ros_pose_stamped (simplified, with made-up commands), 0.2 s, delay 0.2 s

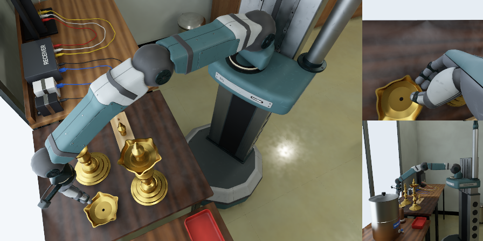R 695 -156 63, -14 58 -80, 19 -78 -60, 18, tips 15 31 125, 21 63 125, 4 63 125. Base. Camera 670 218 855, -43 -35 -83, -64 77 1
pose: {position: {x: 0.6951, y: -0.1558, z: 0.0635}, orientation: {x: -0.942, y: -0.113, z: 0.038, w: 0.315}}
gripper: {position: 0.0176}
thumb: {thumb_x: 0.0150, thumb_y: 0.0305, thumb_z: 0.1245}
index: {index_x: 0.0211, index_y: 0.0633, index_z: 0.1254}
middle: {middle_x: 0.0040, middle_y: 0.0631, middle_z: 0.1254}
base: {forward: 0.0000, left: 0.0000, turn_left: 0.000}

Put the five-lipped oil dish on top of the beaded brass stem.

pose: {position: {x: 0.6952, y: -0.1564, z: 0.0324}, orientation: {x: -0.942, y: -0.113, z: 0.038, w: 0.315}}
gripper: {position: 0.0181}
thumb: {thumb_x: 0.0148, thumb_y: 0.0298, thumb_z: 0.1249}
index: {index_x: 0.0211, index_y: 0.0628, index_z: 0.1256}
middle: {middle_x: 0.0041, middle_y: 0.0634, middle_z: 0.1256}
